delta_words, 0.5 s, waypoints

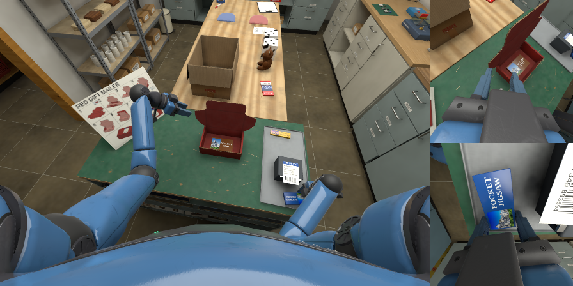R 432 831 200, 0 100 0, -1 0 100, 59. L -138 594 558, 65 70 30, 44 -2 -90, 42. Base. Head 0 58. Camera 849, 0 85 53, 100 0 0

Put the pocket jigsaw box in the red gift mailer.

R up 23 away 1 close 13 L right 0 B500500500
